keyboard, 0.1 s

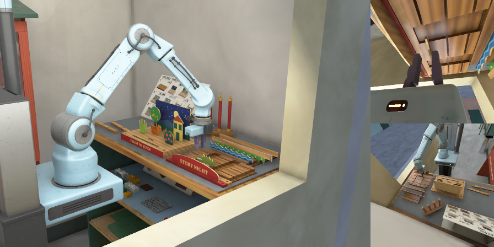R 75 506 1428, 1 100 0, 76 -1 66, 22. Camera 603, 0 28 96, 100 -1 0

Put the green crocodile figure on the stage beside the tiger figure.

> d7 f2 s9
